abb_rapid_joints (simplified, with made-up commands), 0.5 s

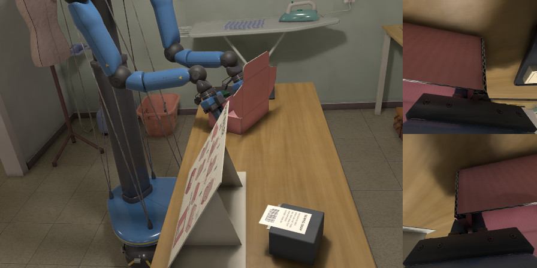R joints -31 10 86 -16 -69 30, 553 2 34, 53 1 -85, -5 100 -1, 15. L joints 1 0 97 -1 -66 1, 545 227 23, 52 3 -85, -4 100 1, 13. Torso joints 770. Base. Camera 1409 -1092 749, -59 65 -48, 77 63 -10
T_ROB_R: MoveAbsJ [-30.9,10.2,85.8,-16.3,-68.6,30.2], v10, fine, tool0;
T_ROB_R: g_MoveTo 14.5;
T_ROB_L: MoveAbsJ [1.1,-0.3,96.9,-1.0,-65.7,1.4], v10, fine, tool0;
T_ROB_L: g_MoveTo 13.5;
Set_torso [770.3];
Set_base [0.0,0.0,0.0];

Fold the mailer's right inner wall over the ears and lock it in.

T_ROB_R: MoveAbsJ [-30.9,10.5,80.4,-18.1,-64.4,32.6], v50, fine, tool0;
T_ROB_R: g_MoveTo 13.5;
T_ROB_L: MoveAbsJ [1.4,-0.8,95.1,-0.2,-62.4,0.1], v30, fine, tool0;
T_ROB_L: g_MoveTo 10.4;
Set_torso [768.2];
Set_base [-0.1,0.0,0.0];
